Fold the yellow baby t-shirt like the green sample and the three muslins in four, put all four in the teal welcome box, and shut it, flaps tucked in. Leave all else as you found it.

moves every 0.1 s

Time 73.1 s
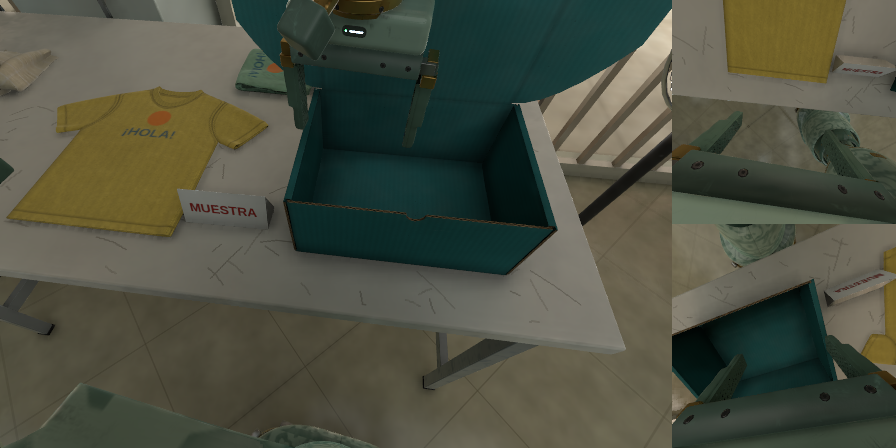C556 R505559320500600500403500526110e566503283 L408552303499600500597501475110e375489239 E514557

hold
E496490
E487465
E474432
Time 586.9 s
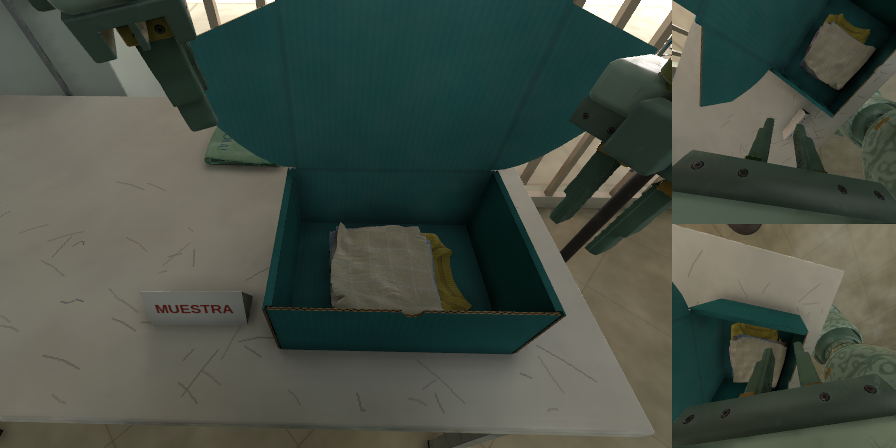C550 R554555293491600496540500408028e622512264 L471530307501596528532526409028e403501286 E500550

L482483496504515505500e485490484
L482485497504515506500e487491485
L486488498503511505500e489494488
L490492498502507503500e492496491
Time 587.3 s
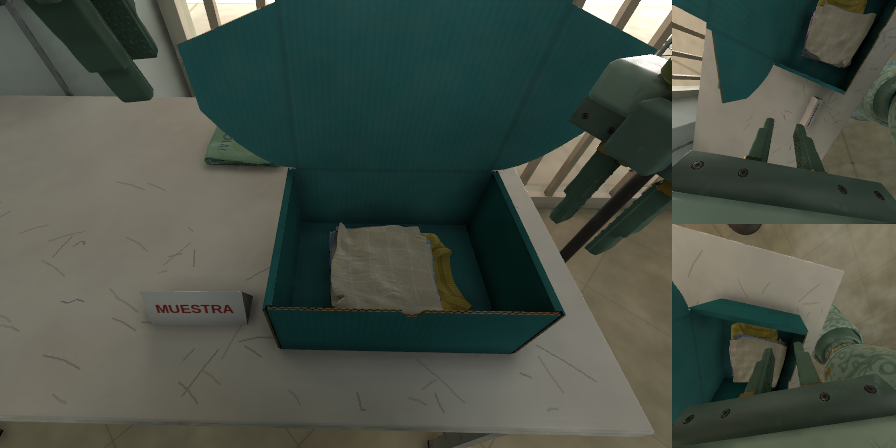C550 R554555293491600496540500408028e622512264 L464523306501594533510533406028e397498280 E500550

L495496500501504501500
hold
hold
hold
hold
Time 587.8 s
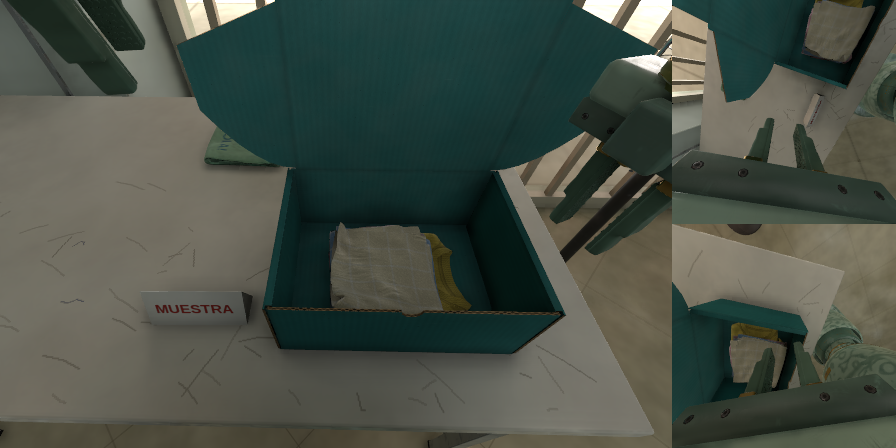C550 R554555293491600496540500408028e622512264 L462523306501594534507534406028e395497279 E500550

E499498
E492482
E482455
E473431
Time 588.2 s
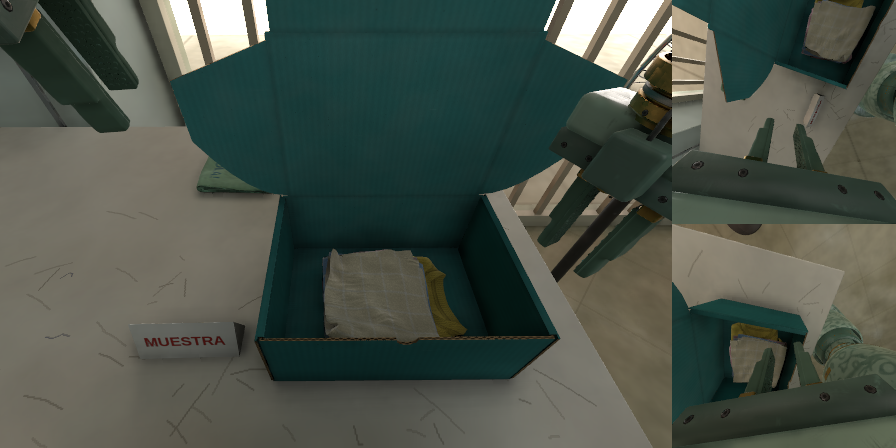C546 R552557294492600496543500410028e621514267 L460524304500594534510534406028e394499275 E498546

E470426
E477443
hold
hold
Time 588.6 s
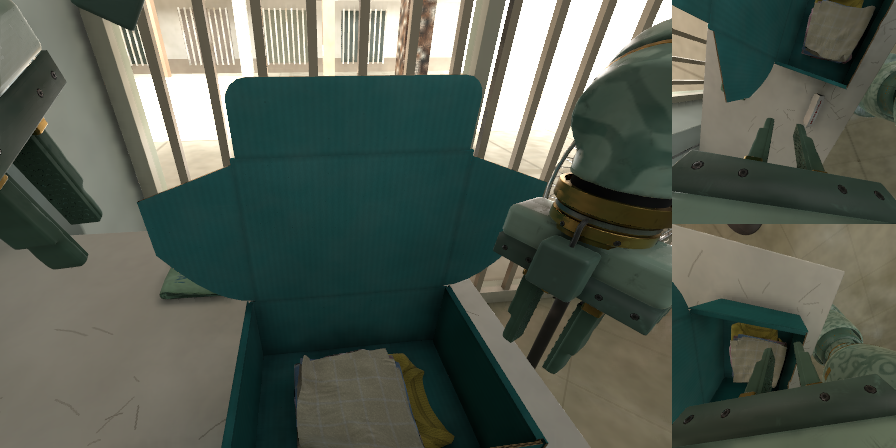C530 R545563297492600495552500415028e616520277 L452530297496594534520534408028e390505260 E492530

hold
hold
hold
hold
R509495505500502503500 L496502500499500497500
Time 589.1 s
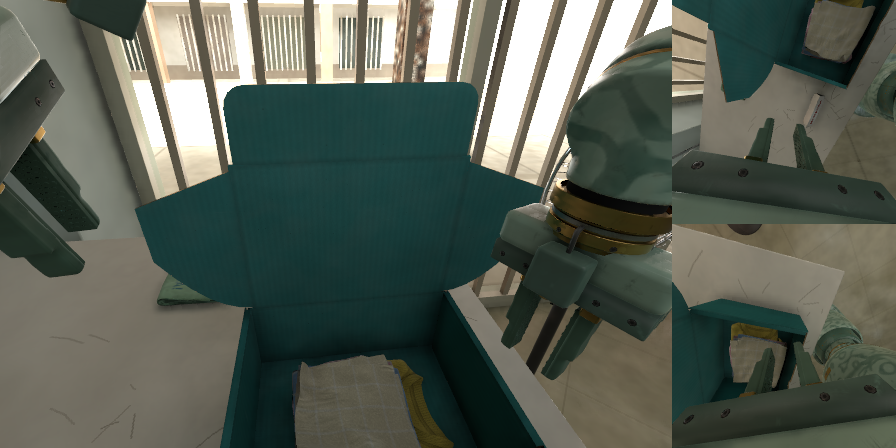C530 R544563297492600495553500415028e616520277 L452530296496594534520534408028e390505260 E492530

R518490511499505506496 L491506501498501493495
R526486517497508508500 L487509503498501490500
R531484520497509510493 L484512505498501488491
R532484522497510511500 L484512506497501486500
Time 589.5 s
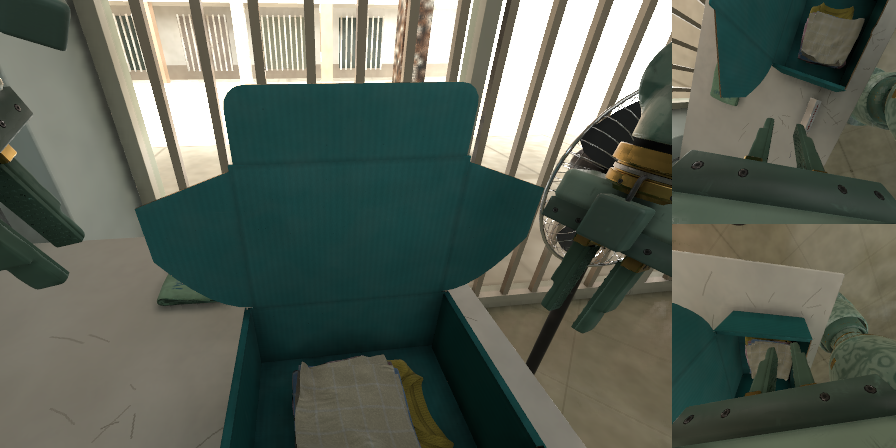C530 R557556305477597494542504409020e624525269 L446535298512595530524527407028e382515258 E492530

R530485522497510511495 L485511507497501486487
R528487522497510511500 L486511508497502486500
R526489521497511511496 L487511509497502486490
R523490521497511511500 L488511510497501486500
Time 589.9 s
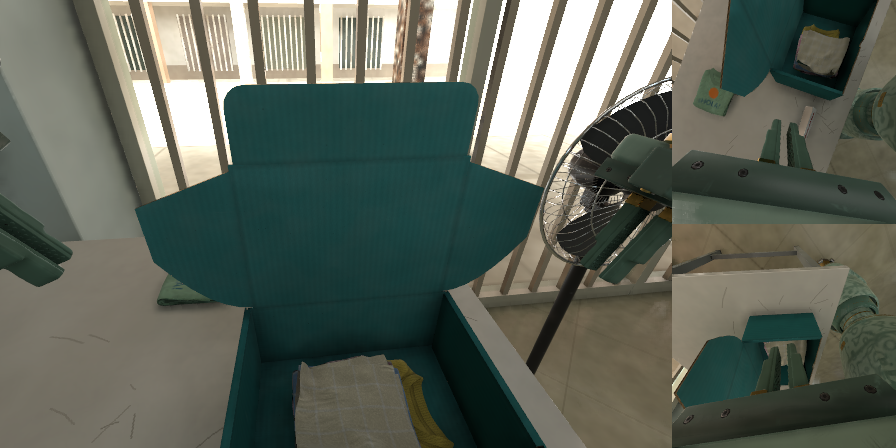C530 R569551315459591494526505404011e628529264 L440540302533591525526517405010e374529254 E492530

R520491521497510511500 L489510511497501486500
R516492521497510511500 L490510512497501486500
R513494520497510511496 L492510512497501486496
R510496519497510511500 L494509513498501486500
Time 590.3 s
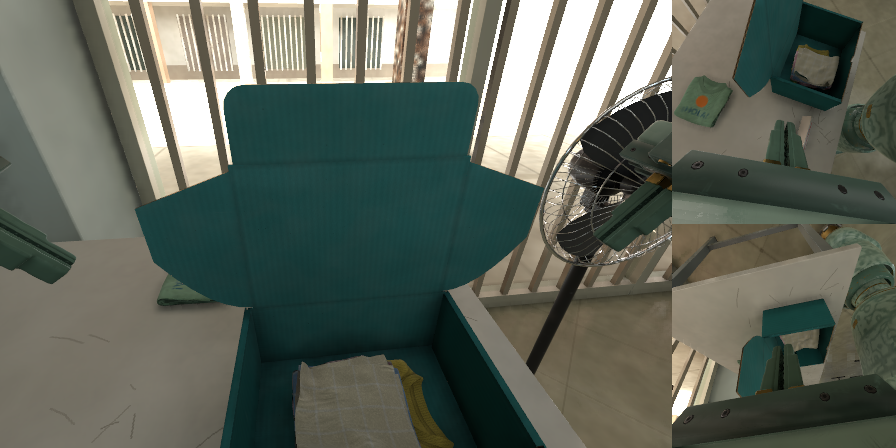C530 R576548324443582497510503401003e629531263 L436545308552583520527507404003e370539251 E492530

R506497519497510511495 L495508514498501487495
R502498520497508511500 L496508514498501488500
R499500520498506510500 L498508516499502489500
R497503521499503508500 L499508520500502491500
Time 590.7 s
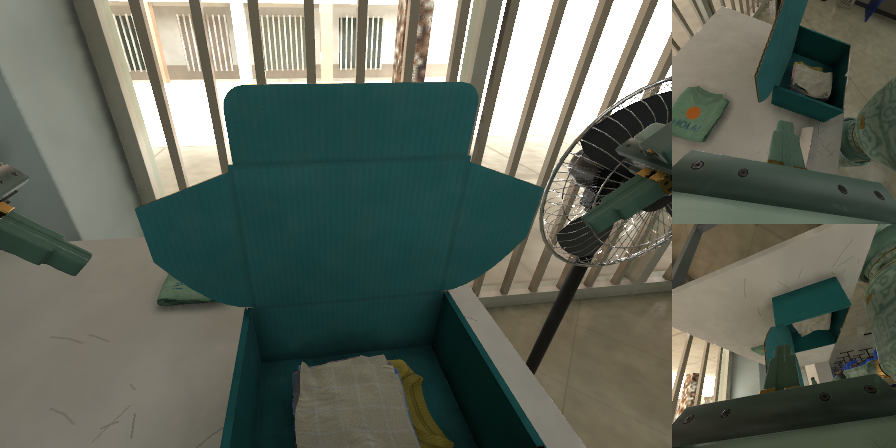C530 R576548333431573500499500400000e628533266 L434549315566573517525500403000e370546250 E492530

R495505522500500507500e493498514 L499508523501501492500
R494507523501499507500e490497516 L499507525502501493500
R494507522501498507500 L500506525502501493500
R494508520500498507500 L501506524502501493500
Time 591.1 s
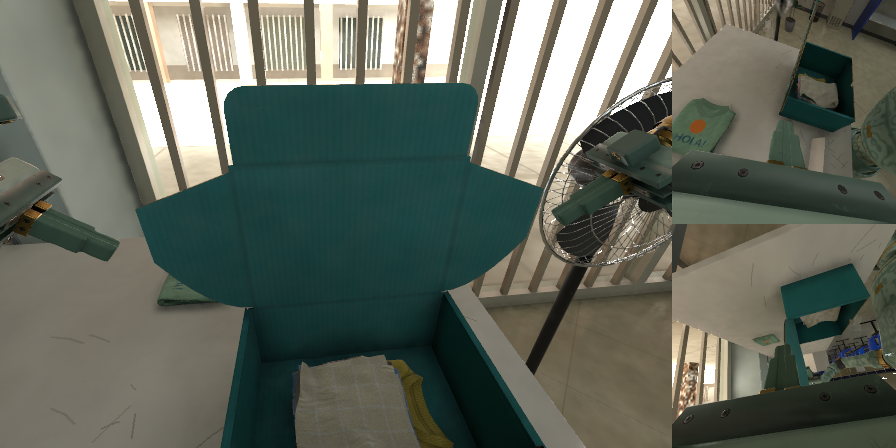C530 R574551343424565499502500400000e623532273 L434552326574565517523499403000e374551256 E492530

R493509517500499507500 L502506522502501494500
R493507512500499507500 L503504516502501494500
R494504507500499506500 L504502509502501495500
R492502503 L506502505
